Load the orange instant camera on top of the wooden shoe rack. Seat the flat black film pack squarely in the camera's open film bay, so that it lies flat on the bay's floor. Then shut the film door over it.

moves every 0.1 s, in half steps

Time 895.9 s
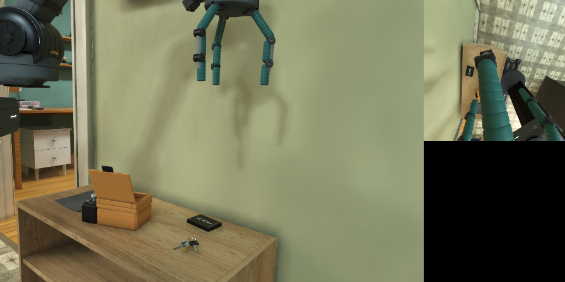C508 R511490398499600500528500404128e452413396

R500500500500500500460
R499508504500502500460
R498518510500506500460
R495540524502510498464
R493562537502514498500
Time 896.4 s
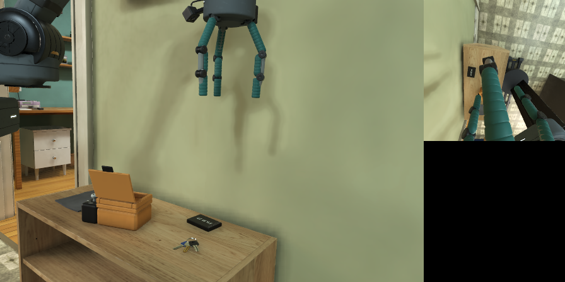C508 R510497401500600501523501403101e452413397

R491580545500514498500
R492588551500514498500
R490594553502516498500
R490592553502516498500
R490592553503514496500
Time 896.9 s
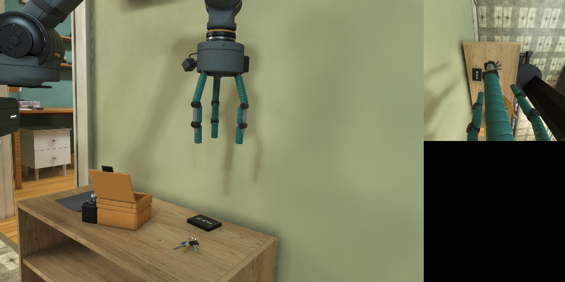C508 R507521415500600502509502400086e455417406

R490592553503514496500
R489594555502514498500
R490592553502514498500
R490594553503516496500
R489594555505516497500
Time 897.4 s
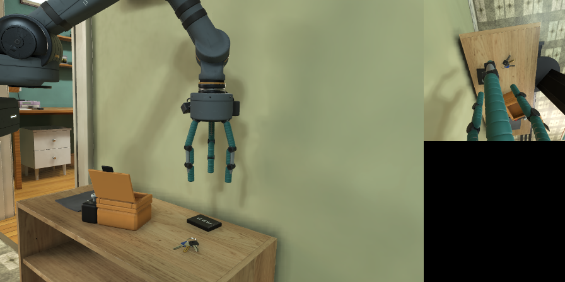C508 R504547429502600503495503400086e463427417

R491592555504514499500
R492590551502514498500
R493584548503514496500
R494572540503514496500
R499554528502514498500
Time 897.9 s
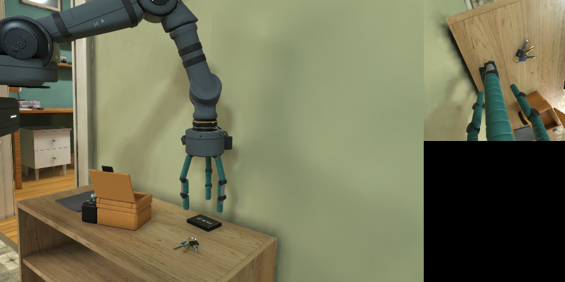C508 R502567440503600505483505402086e470443428

R500534518502510498500
R502518509
hold
hold
hold
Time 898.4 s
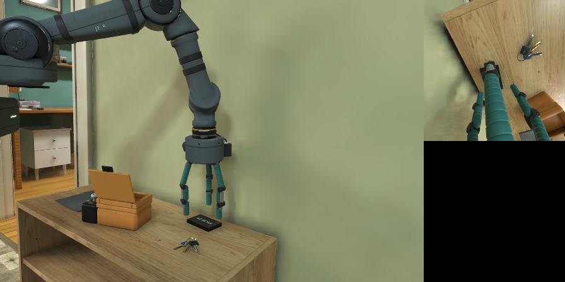C508 R502572443504600505478506403086e471447430

R503518505
R506536509500498500500
R506540509
R507532507500500500475
R503518505
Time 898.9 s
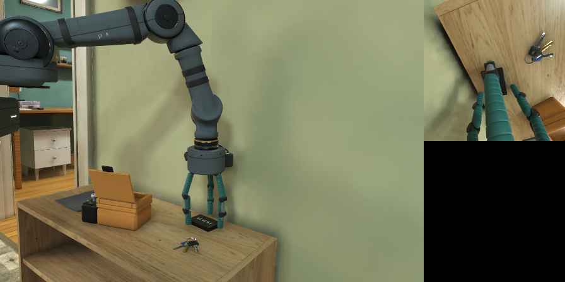C508 R503580445503600505479506402083e473454432

R502508502
hold
R500500500
hold
hold
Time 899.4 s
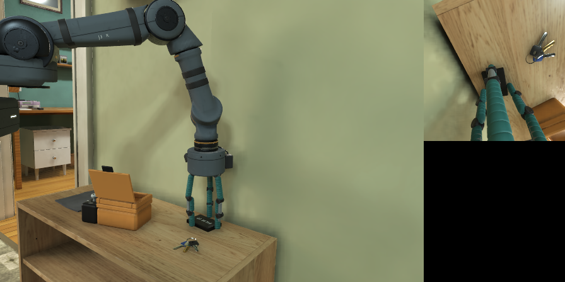C508 R503580445503600505479506402066e473455432

R500500500500500498494
hold
hold
hold
R496490497500498500500
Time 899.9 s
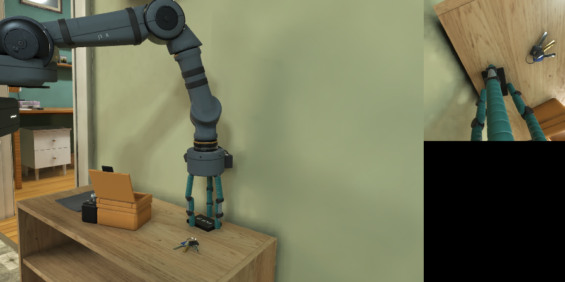C508 R503580445504600506479506402065e473455432

R489476496500496500500
R471458494500492502500
R452444493498486502500
R436436496496482501500
R427432498495482503500
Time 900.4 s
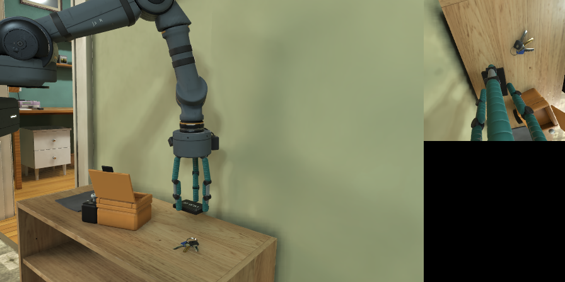C508 R492567443504600505490505401065e467441432

R421434499495480503500
R417442498495480503500
R408456501495480503500
R402468503495480503500
R401480505497480504500
